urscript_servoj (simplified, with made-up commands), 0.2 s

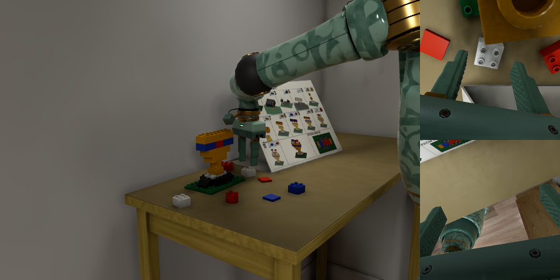R joints 120 46 -92 69 -134 140 151, 543 -361 1188, 0 0 -100, 0 -100 0, 110. L joints 78 18 -84 61 103 -98 -23, 581 134 849, 1 1 -100, 99 -11 0, 51. Torso joints 330. Base. Camera -269 876 1134, 80 -57 -19, -58 -81 -2
right: servoj([2.0916, 0.8083, -1.6060, 1.2108, -2.3382, 2.4410, 2.6283])
right: rq_move(0)
left: servoj([1.3593, 0.3061, -1.4665, 1.0647, 1.7946, -1.7027, -0.3980])
left: rq_move(136)
set_torso([0.330])
set_base([0.000, 0.000, 0.0000])

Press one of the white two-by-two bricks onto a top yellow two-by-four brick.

left: servoj([1.3451, 0.3019, -1.4672, 1.0539, 1.7786, -1.6855, -0.4095])
set_base([0.000, 0.000, -0.0005])
